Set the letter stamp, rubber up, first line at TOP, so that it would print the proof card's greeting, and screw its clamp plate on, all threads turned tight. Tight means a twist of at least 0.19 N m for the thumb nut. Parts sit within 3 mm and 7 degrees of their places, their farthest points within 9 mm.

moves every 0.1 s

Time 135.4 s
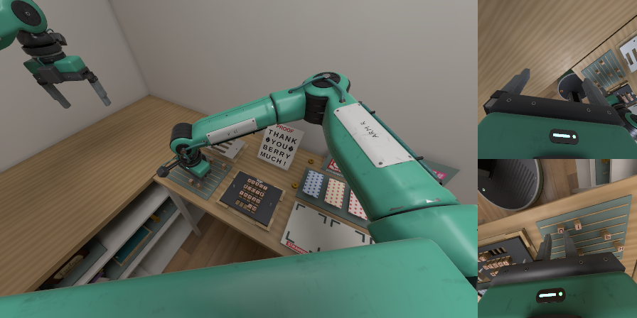C549 R463632333501600498422502562025e553550342 L382569366500600499599500512110e356529278

R497517501
R501512499
R502507499500500500500
R501503499
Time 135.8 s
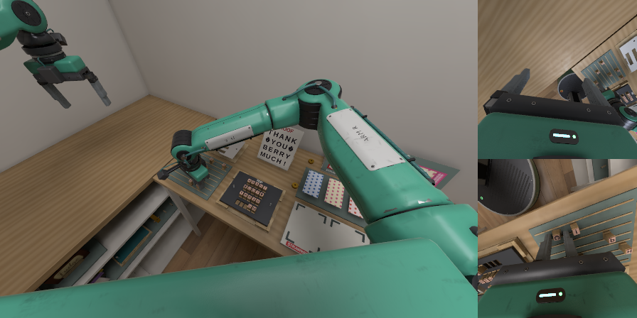C549 R462637334500600499425501566025e551554342 L382569366500600499599500512110e356529278

R501501499
hold
hold
R501499499500500500484
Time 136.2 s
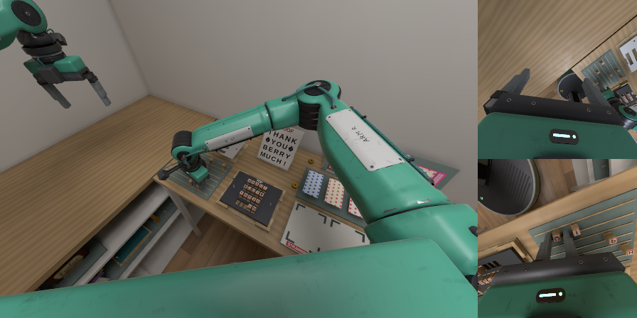C549 R462638333500600499425501566025e551554342 L382569366500600499599500512110e356529278

hold
hold
hold
hold
R501499499500500501495
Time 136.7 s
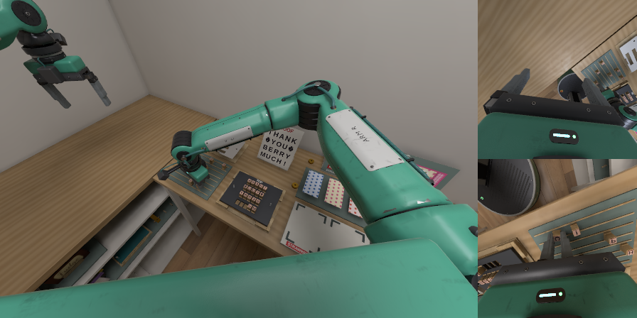C549 R462638333501600499425501566013e551554342 L382569366500600499599500512110e356529278

hold
hold
R501493499
R501485499501499500500
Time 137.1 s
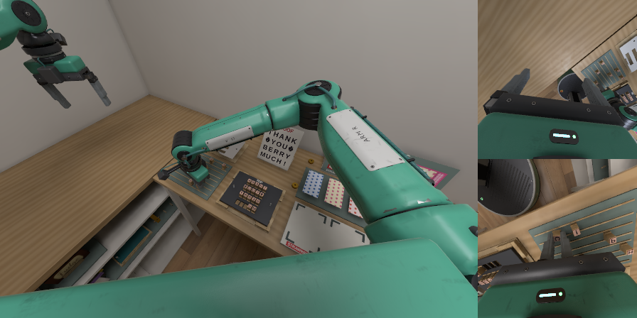C549 R462637333500600498425501566013e551554342 L382569366500600499599500512110e356529278

R503475498501493500500
R507470496500485500500
R517473492500475500500
R527481487500467500500
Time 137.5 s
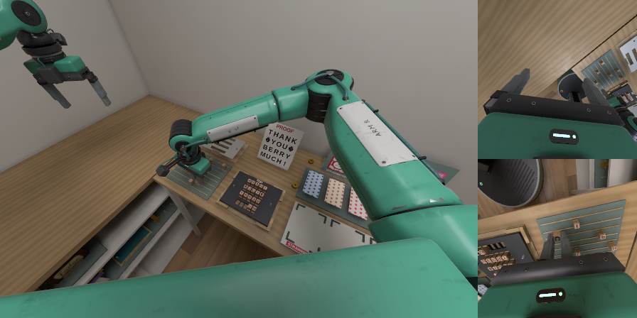C549 R464627333500600499415500553013e556547342 L382569366500600499599500512110e356529278

R533490484500464500500
R535496483500464499500e528495500
R535499483500464499500e528496499
R534500483499464500500e529498498
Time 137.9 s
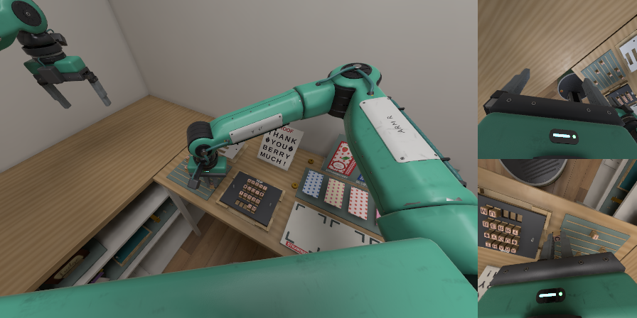C549 R480624325500600500400500495013e568545342 L381569366500600499599500512110e356529278

R535500483499464500500
R536499483500463499500
R535500483500463499500
R534501483500464500500
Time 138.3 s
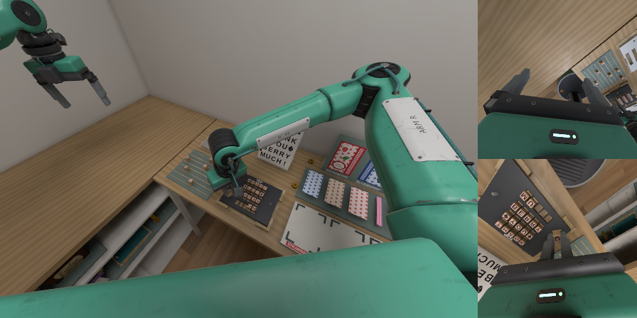C549 R494624318500600499418499443013e581544341 L381569366500600499599500512110e356529278

R533504484500465500500
R530508486500469500500e525502494
R518513491500481500500e512505497
R507516496
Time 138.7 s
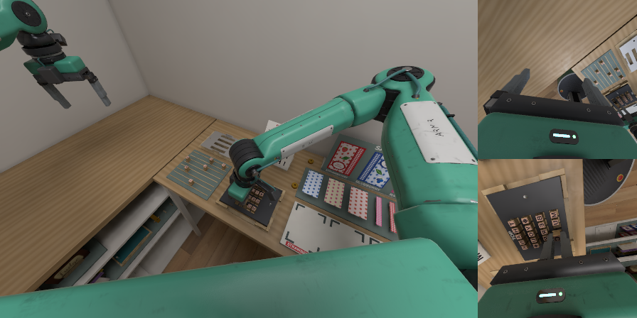C549 R506627313499600499449499414013e591546338 L381569366500600499599500512110e356529278

R502514499
R501509500
R501504499500500500500
R501501498
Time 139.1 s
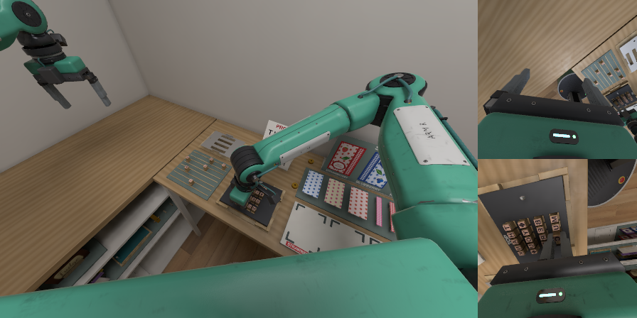C549 R506632312500600499449499414013e591549339 L381569366500600499599500512110e356529278

hold
hold
hold
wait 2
R501501499
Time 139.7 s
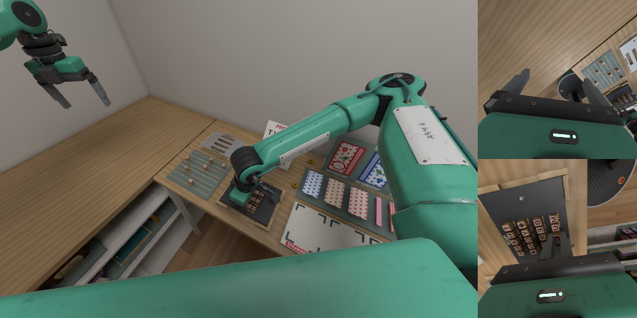C549 R506632312500600499449499414013e591549339 L381569366500600499599500512110e356529278

R501503499
R501504499
R501504500
R501504500
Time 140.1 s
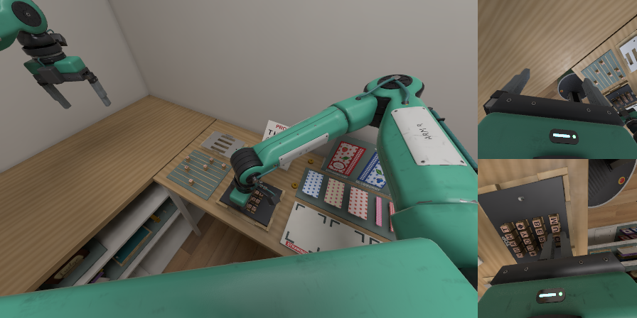C549 R506633312500600499449499414013e591550339 L381569366500600499599500512110e356529278

R500506500
R500505500
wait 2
R501499499500500500500
hold
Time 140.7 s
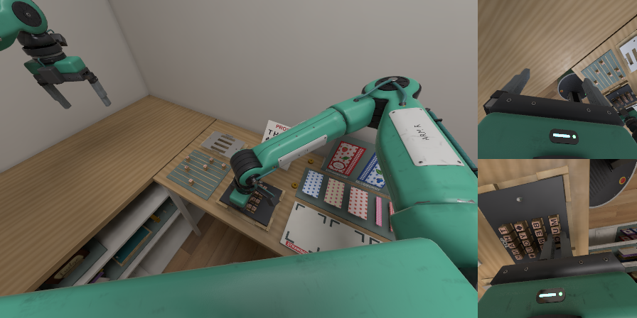C549 R506635312500600499449499414013e590551339 L381569366500600499599500512110e356529278

hold
hold
R501499499500500500510
R501499499500500500508
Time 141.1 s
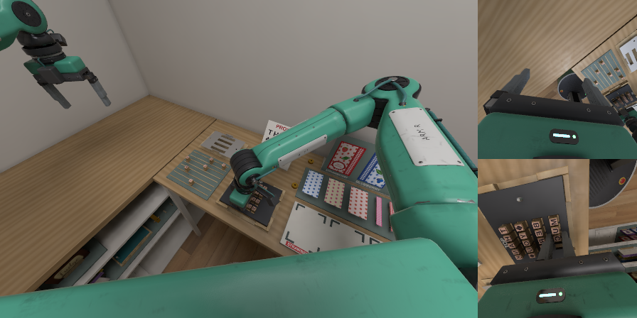C549 R506635312500600498449499414022e590550339 L381569366500600499599500512110e356529278

hold
hold
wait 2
R501494499501500501504
R499488501
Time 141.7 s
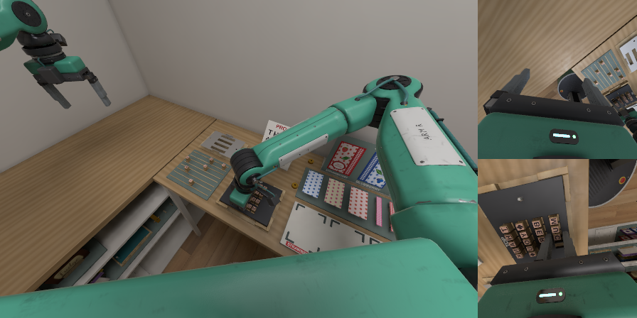C549 R506633312500600499449499414025e591550339 L381569366500600499599500512110e356529278

R491483508
R481483517
R471488526
R464495533
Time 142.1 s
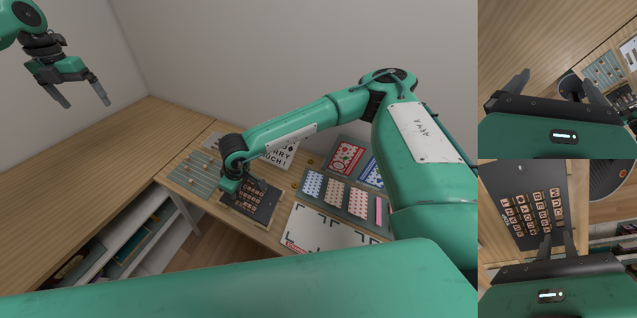C549 R496628321500600499449499414025e585547340 L381569366500600499599500512110e356529278

R461498535
R461499535500500500500
R461499535
R461499534e464505503
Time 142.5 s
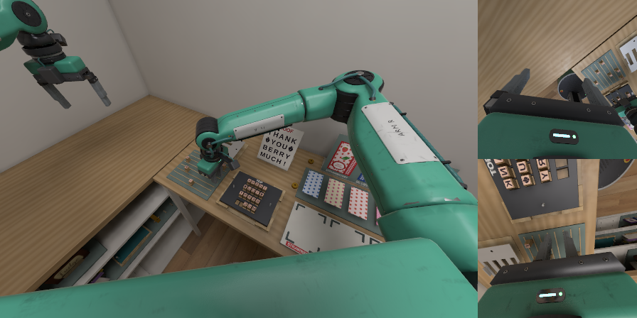C549 R479628337500600499449499414025e571549342 L381569366500600499599500512110e356529278

R461499535e461503501
R461499535
R461499535
R461499536
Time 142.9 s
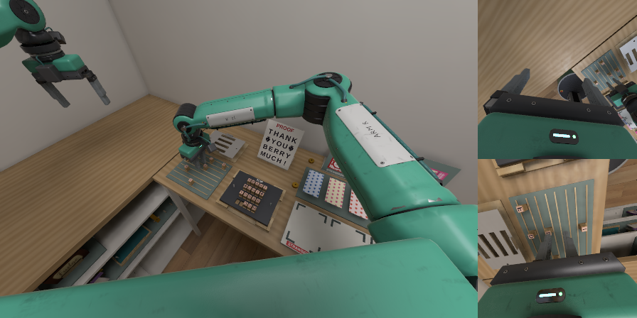C549 R461627353500600498449499414025e554550342 L381568366500600499599500512110e356529278

R461500535
R462502534
R468508529
R477515522
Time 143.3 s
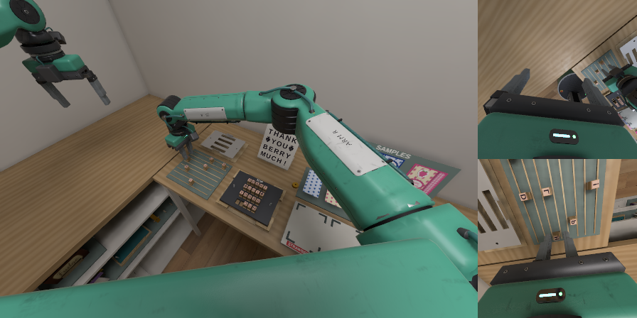C549 R446629367500600498449499414025e535555339 L382568366500600499599500512110e357529278

R488519512
R497518504
R501514500
R502510500
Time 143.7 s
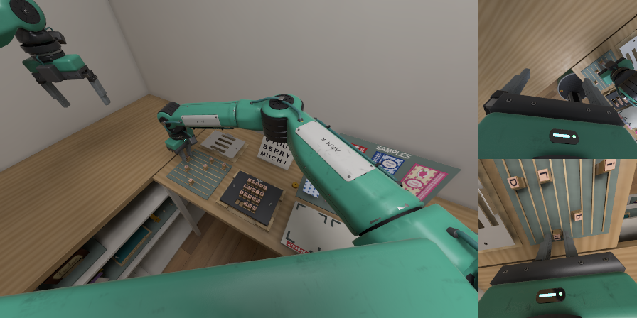C549 R444637369500600499449499414025e530560337 L382568366500600499599500512110e356529278

hold
hold
hold
hold
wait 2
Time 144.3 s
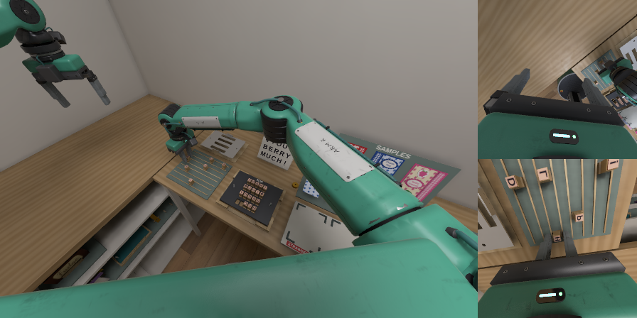C549 R444637369500600499449499414025e530561337 L382568366500600499599500512110e356529278

R501499499500500500484
hold
hold
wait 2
R501499498500500500495
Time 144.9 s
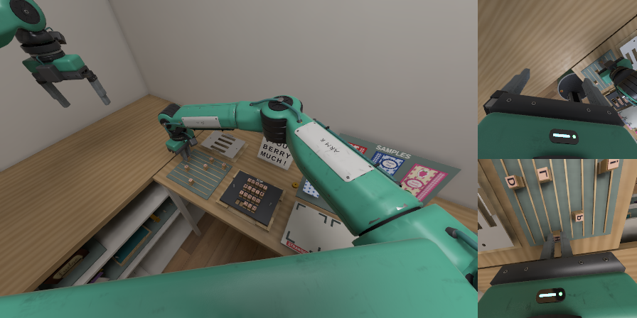C549 R444637369500600499449499414013e529561337 L382568366500600499599500512110e356529278

hold
hold
hold
R502493499
R502484499
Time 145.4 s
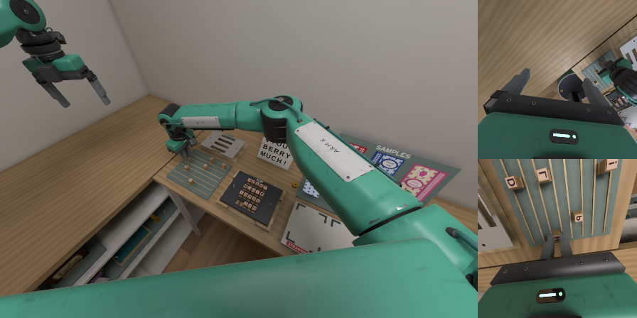C549 R444637369500600499449499414013e530561337 L382568366500600499599500512110e356529278

R504473497
R509466492
R521471481
R533482470
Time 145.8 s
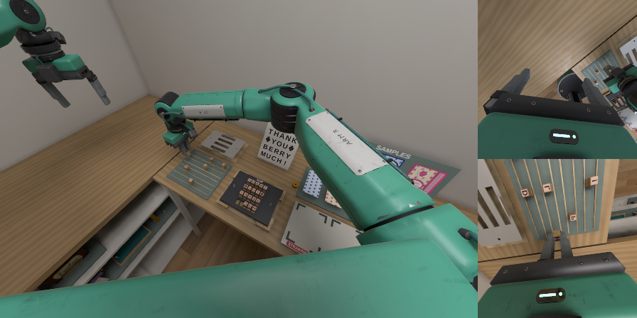C549 R448625365500600500449500414013e537553339 L382568366500600499599500512110e357529278

R540491464
R541497463
R541500462e539490504
R541500462
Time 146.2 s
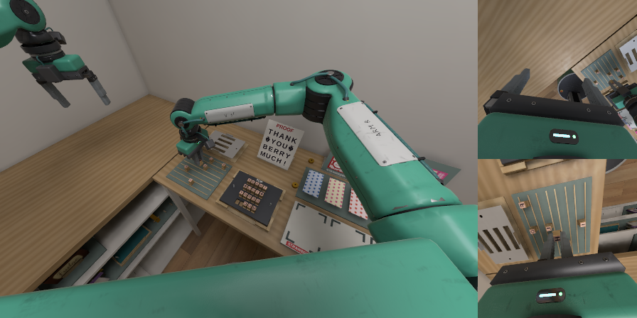C549 R462623352500600500449500414013e556547342 L382568366500600499599500512110e356529278

R541500462
R542501462
R542500462
R542501462
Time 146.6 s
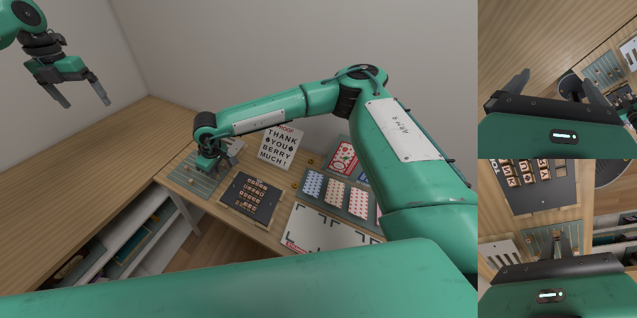C549 R480623336500600500449499414013e572545342 L381569366500600499599500512110e356529278

R541501463
R540501463
R535505467
R529509473e520502496
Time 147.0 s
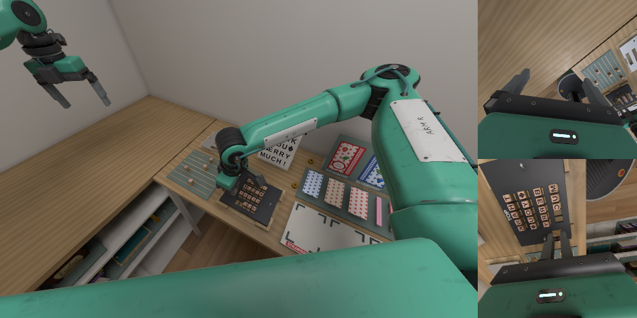C549 R498624318500600499449499414013e586545340 L381569366500600499599500512110e356529278

R518514484
R507516493
R502514498
R501510500
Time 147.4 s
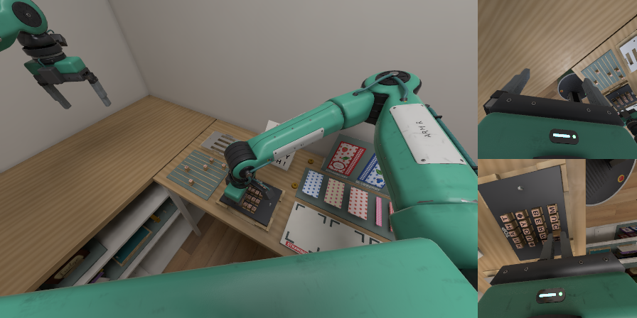C549 R503631314500600499449499414013e588548339 L381569366500600499599500512110e356529278

R501505499
hold
hold
hold
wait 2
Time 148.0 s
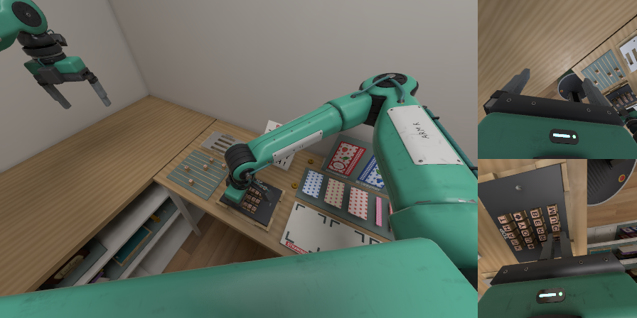C549 R503632314500600499449499414013e588549340 L381569366500600499599500512110e356529278

hold
R501501499
R501503499
R501504500500501501500
R501503500
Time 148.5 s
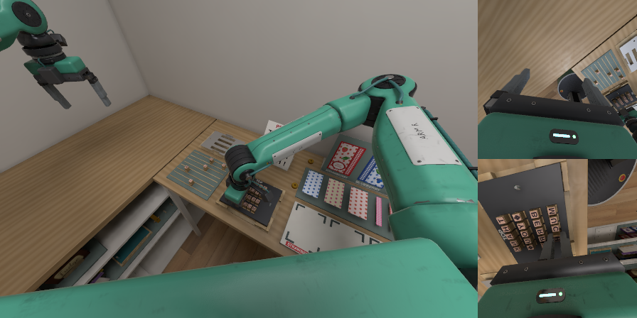C549 R503633314500600499449499414013e588550340 L381569366500600499599500512110e356529278

R501504499
R501506499
hold
hold
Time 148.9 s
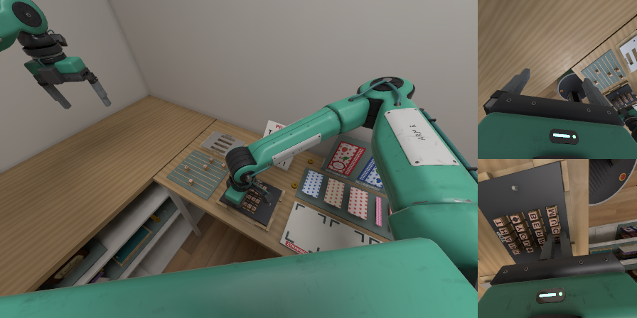C549 R503635314499600499449499414013e588551340 L381569366500600499599500512110e356530278

hold
R500499499501500500500
hold
hold
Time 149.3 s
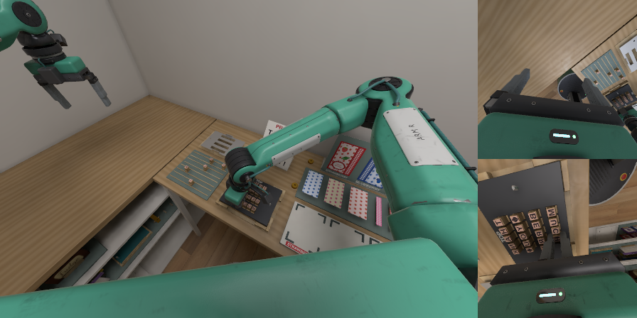C549 R502635314500600499449499414013e587551340 L381569366500600499599500512110e356529278

R501500499500500500510
R501500499500500500508
hold
R501499499
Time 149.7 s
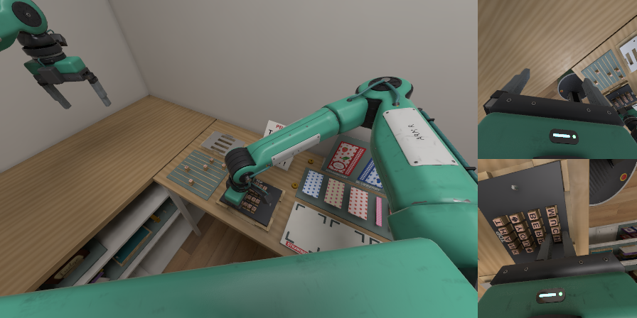C549 R503635314500600499449499414021e587551340 L381569366500600499599500512110e356529278

hold
hold
R501493499500500501504
R499487500
R491483504
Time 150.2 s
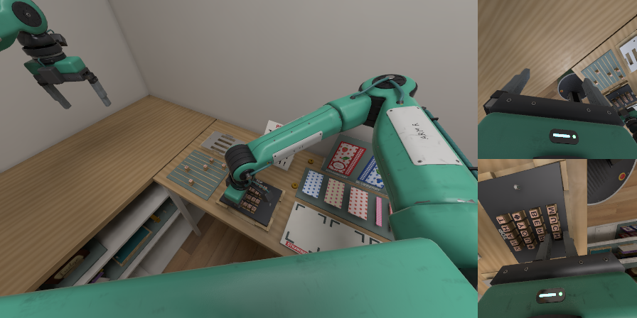C549 R502632315499600499449499414025e588550340 L381569366500600499599500512110e356529278

R481482509
R468488515
R458495519
R455498521e457501505
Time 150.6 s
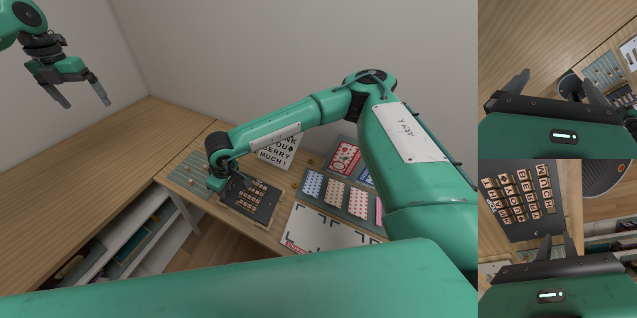C549 R487628322500600499449499414025e577548342 L381569366500600499599500512110e356529278

R455498521500499500500
R455499521
R455499521
R456500521
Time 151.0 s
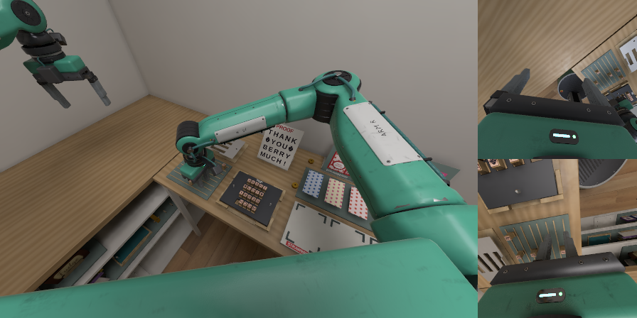C549 R467627332500600498449499414025e559549343 L381569366500600499599500512110e356529278

R458503520
R466510516
R477517511
R490519506
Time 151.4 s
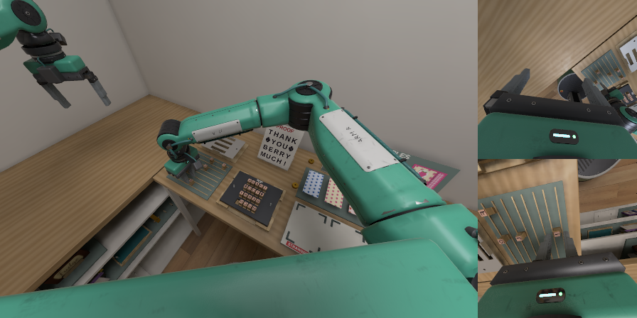C549 R453633338500600498450499414025e545554341 L382569366500600499599500512110e356529278

R498517502
R501512500
R501508499
hold
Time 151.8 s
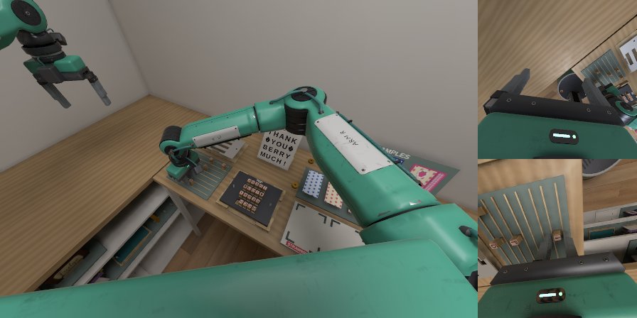C549 R453638338500600499449499414025e543557341 L382569366500600499599500512110e356529278

hold
hold
R502499499
hold
hold
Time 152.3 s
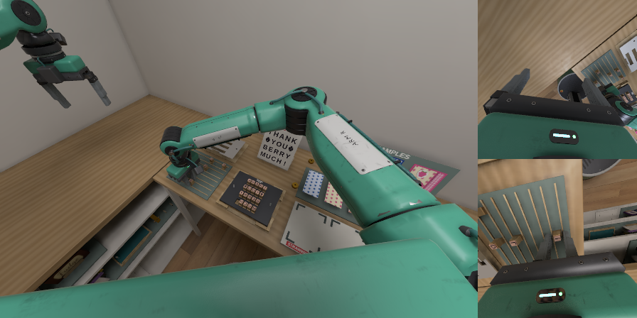C549 R453638338500600499449499414025e543557341 L382569366500600499599500512110e356529278

R501499499500500500484
hold
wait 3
R501499499500500500495
hold
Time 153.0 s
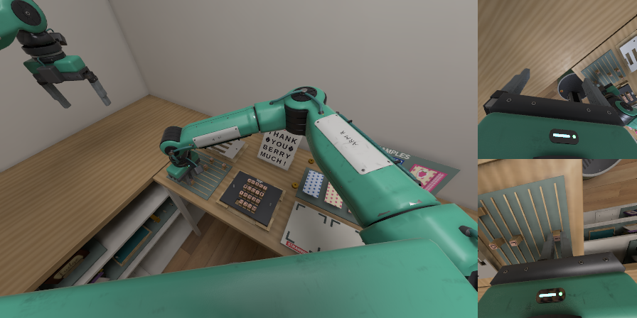C549 R453638338500600499449499414013e543557341 L382569366500600499599500512110e356529278

hold
R501493499
R501486499
R503476498
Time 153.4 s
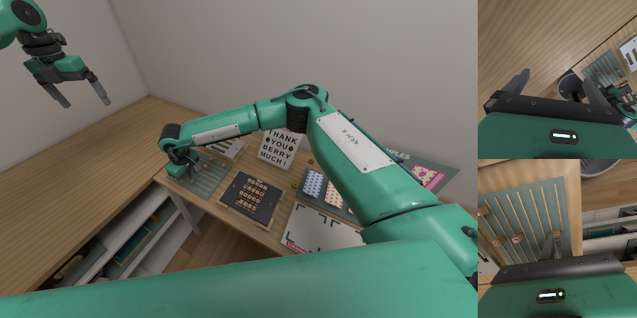C549 R453634338500600499450499414013e544556341 L382569366500600499599500512110e356529278

R507469496
R521471490
R537480483e531481503
R545489479e538486503
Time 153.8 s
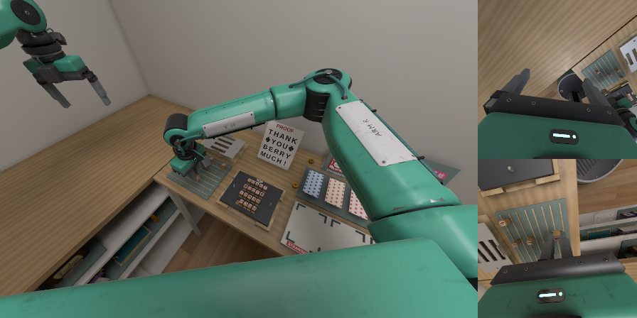C549 R462624334500600499449499414013e553548342 L382569366500600499599500512110e356529278

R547496477
R548500477
R548501477
R547500478500501500500
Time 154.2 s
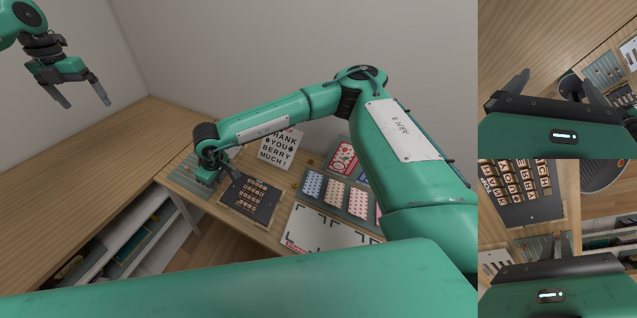C549 R484624324499600499449499414013e571546342 L381570366500600499599500512110e356529278

R545501478
R538506481
R529511486
R517514492
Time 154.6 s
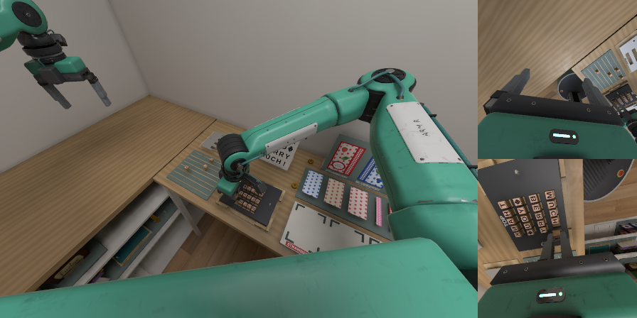C549 R498627317499600499449499414013e585547340 L381569366500600499599500512110e356529278

R506515497
R501512499
R500508500e498501501
R501503499e498499500
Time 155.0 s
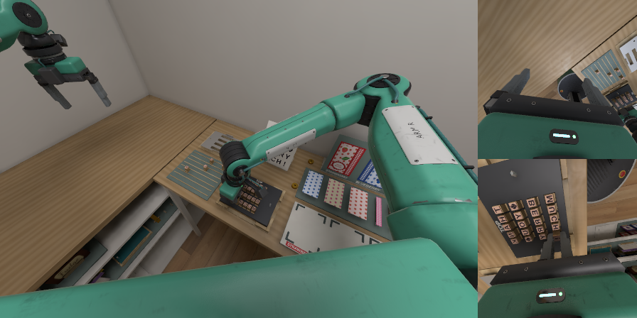C549 R499632317499600499449499414013e585550340 L381570366500600499599500512110e356530278

hold
R501500499
hold
hold
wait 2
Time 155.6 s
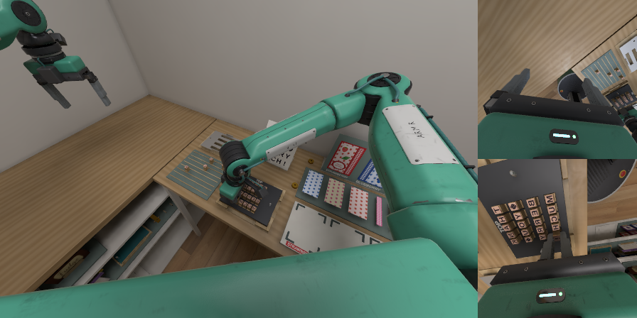C549 R499632317499600499449499414013e585549340 L381569366500600499599500512110e356529278

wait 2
R501501499
R501503499
R501503499
R501503499
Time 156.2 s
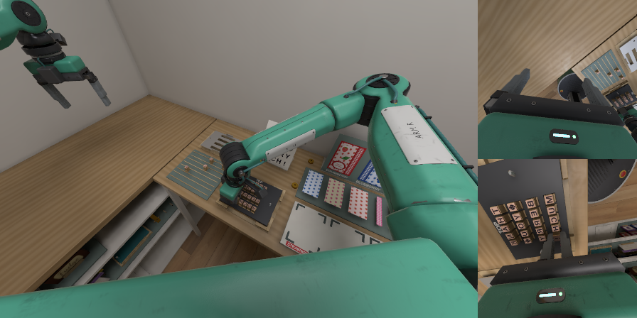C549 R499633317500600499449499414013e585550340 L381569366500600499599500512110e356529278

R501505499
R501507499
hold
hold
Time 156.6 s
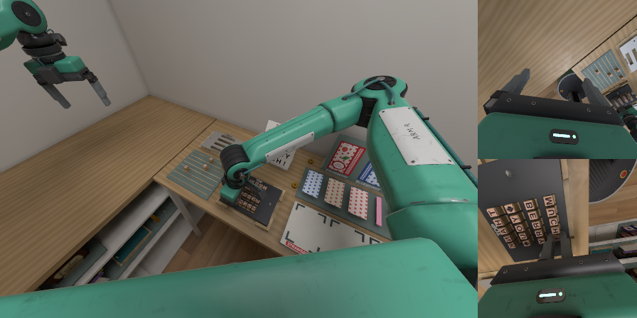C549 R499635316500600499449499414013e584551341 L381569366500600499599500512110e356529278

hold
R500500500500500500510
R500500500500500500508
hold
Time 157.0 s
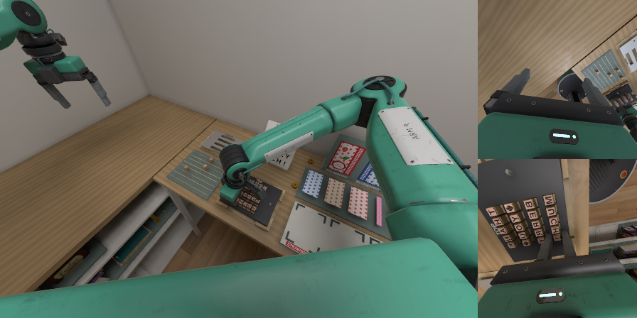C549 R499635317500600499449499414021e584551341 L381569366500600499599500512110e356529278

R501499499
hold
hold
hold
hold
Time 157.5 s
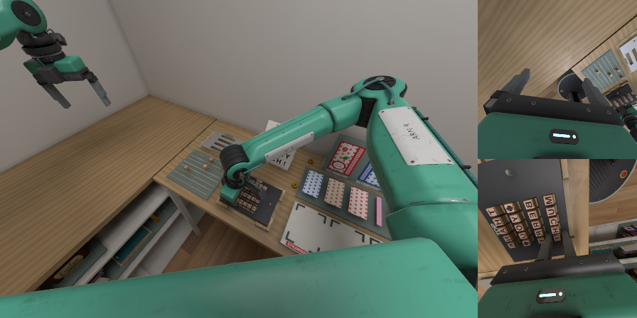C549 R499635316500600499449499414021e584551341 L381569366500600499599500512110e356529278

R501492499
R501484501500501500500
R500477509501507500500
R499474519500514500500
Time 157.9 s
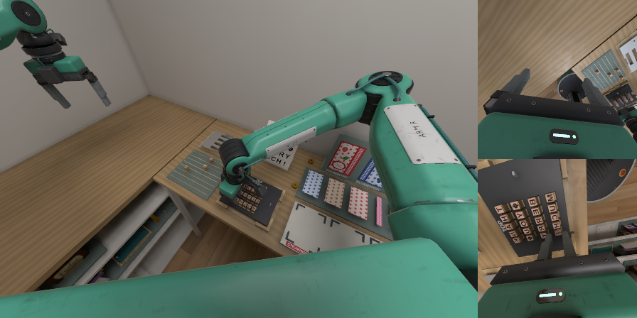C549 R499629318500600499445500416021e585547340 L381569366500600499599500512110e356529278

R498480535500520500500
R497490548500524500500
R496497554500526500500e501499500
R496499555501527500500
